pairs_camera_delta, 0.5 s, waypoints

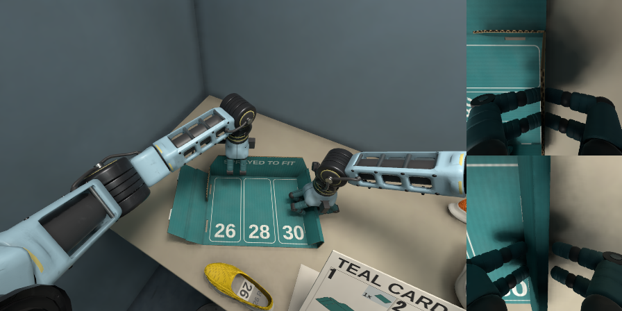R 232 162 683, 0 61 79, 100 2 -1, 27, tips 19 -27 111, 19 17 109, -19 16 109, -19 -27 111. L 11 31 710, 0 61 79, 4 -79 61, 0, tips 19 6 106, 19 -7 107, -19 -7 107, -19 6 106. Base. Head 9 52. Camera 643, 0 -61 -79

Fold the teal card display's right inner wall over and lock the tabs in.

R: position x=+7 y=+1 z=+3 rotation rx=-0.1 ry=+0.3 rz=-0.1 grip=-10 index index_x=+0 index_y=-10 index_z=+0 middle middle_x=+0 middle_y=-10 middle_z=+0 ring ring_x=+0 ring_y=+1 ring_z=-1 | L: position x=-1 y=+5 z=+7 rotation rx=-0.2 ry=-0.2 rz=+0.0 thumb thumb_x=+0 thumb_y=-9 thumb_z=-6 index index_x=+0 index_y=+12 index_z=-9 middle middle_x=+0 middle_y=+13 middle_z=-9 ring ring_x=+0 ring_y=-11 ring_z=-8 | base forward=+0 left=+0 turn_left=+0.0
